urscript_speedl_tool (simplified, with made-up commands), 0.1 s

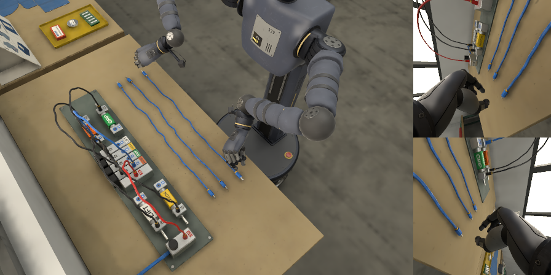R -266 1074 1056, -44 77 47, -75 -2 -66, 7, tips 15 31 124, 16 63 126, 7 44 74, -10 40 66, -22 39 59. L 136 1075 557, 36 76 -54, 82 2 57, 7, tips 15 -31 124, 15 -63 125, 6 -43 74, -10 -40 66, -22 -39 59. Base. Camera 1155, 1 85 53, 100 -2 0

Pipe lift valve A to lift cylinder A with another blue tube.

right: speedl(in_tool([0.039, -0.003, 0.042, -0.06, -0.37, -0.08]), a=5)
right: rq_move(236)
right: set_thumb([0.000, 0.000, 0.000])
right: set_index([0.000, 0.000, 0.000])
right: set_middle([0.000, 0.000, 0.000])
right: set_ring([0.000, 0.000, 0.000])
right: set_little([0.000, 0.000, 0.000])
left: speedl(in_tool([0.034, 0.000, 0.036, -0.05, -0.29, -0.04]), a=5)
left: rq_move(235)
left: set_thumb([0.000, 0.000, 0.000])
left: set_index([0.000, 0.000, 0.000])
left: set_middle([0.000, 0.000, 0.000])
left: set_ring([0.000, 0.000, 0.000])
left: set_little([0.000, 0.000, 0.000])
set_base([0.000, 0.000, 0.00])
